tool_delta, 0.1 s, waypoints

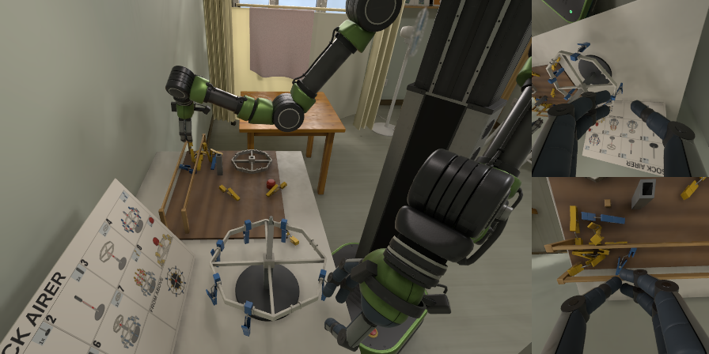R -271 520 956, -6 100 -1, 11 -1 -99, 0, tips 0 -7 144, 12 7 145, -12 6 146. L 113 404 238, -34 90 27, -27 18 -95, 28, tips 0 23 145, 12 -22 146, -12 -22 147. Base. Camera 662, 2 58 81, 100 -3 0

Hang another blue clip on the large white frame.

R465494513500504511531t500483501i500517501m500518501 L500500500500501499500t500500500i500500500m500500500 B500500501
